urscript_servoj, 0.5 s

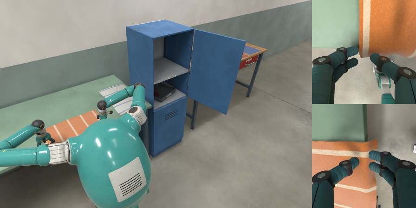R joints 100 64 -82 125 -113 77 89, 462 -144 828, 28 0 -96, -96 2 -28, 16, tips 0 -17 144, 12 16 145, -12 16 146. L joints 75 81 -56 120 -102 81 -33, 462 279 830, 14 1 -99, -3 -100 -2, 20, tips 0 20 145, 12 -17 147, -12 -18 146. Torso joints 411. Base. Camera -774 266 1908, 64 -50 -58, -61 -79 0
servoj([1.7405, 1.1208, -1.4356, 2.1889, -1.9672, 1.3424, 1.5470]) # right
rq_move(222) # right
set_thumb([0.000, -0.017, 0.144]) # right
set_index([0.012, 0.016, 0.145]) # right
set_middle([-0.012, 0.016, 0.146]) # right
servoj([1.3106, 1.4082, -0.9728, 2.1007, -1.7831, 1.4128, -0.5752]) # left
rq_move(214) # left
set_thumb([0.000, 0.020, 0.145]) # left
set_index([0.012, -0.017, 0.147]) # left
set_middle([-0.012, -0.018, 0.146]) # left
set_torso([0.411])
set_base([0.000, 0.000, 0.0000])

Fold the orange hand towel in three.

servoj([1.7329, 1.1224, -1.4370, 2.2134, -1.9796, 1.3490, 1.5688]) # right
rq_move(174) # right
set_thumb([0.000, -0.030, 0.145]) # right
set_index([0.012, 0.029, 0.146]) # right
set_middle([-0.012, 0.028, 0.146]) # right
servoj([1.3013, 1.4274, -0.9680, 2.0954, -1.7751, 1.4017, -0.5963]) # left
rq_move(173) # left
set_thumb([0.000, 0.029, 0.145]) # left
set_index([0.012, -0.028, 0.147]) # left
set_middle([-0.012, -0.029, 0.147]) # left
